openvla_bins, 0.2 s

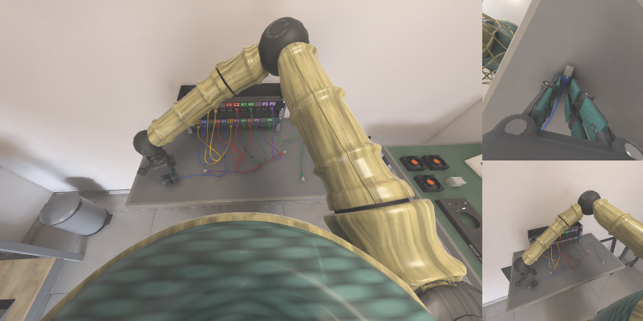R -306 78 749, 0 59 81, -38 -75 54, 20. Base. Head -3 54. Camera 674, 0 -59 -81

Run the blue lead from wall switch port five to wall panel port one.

128 131 130 128 128 128 45 128 128 128 128 128
